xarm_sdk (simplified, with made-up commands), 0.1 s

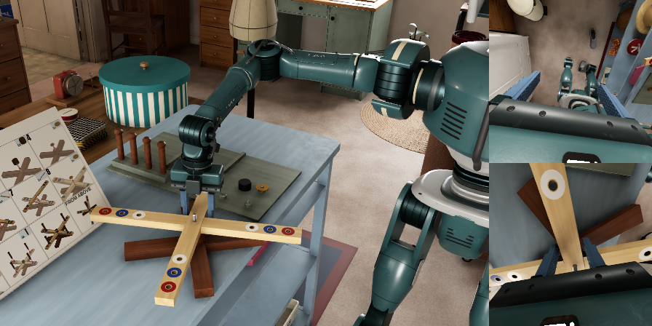R 436 -504 925, 1 1 -100, -45 89 0, 47. L 316 157 1264, 0 0 -100, 0 -100 0, 110. Base. Camera 1158 112 1604, -72 -49 -50, -57 82 2
right.set_servo_cartesian([436.3, -504.3, 924.5, -180.0, 0.9, -153.4])
right.set_gripper_position(366)
left.set_servo_cartesian([315.5, 156.9, 1264.3, -180.0, 0.0, 0.0])
left.set_gripper_position(850)
base.move(0.0, 0.0, 0.0)

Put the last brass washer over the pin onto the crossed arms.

right.set_servo_cartesian([436.3, -504.3, 935.5, -180.0, 0.9, -153.4])
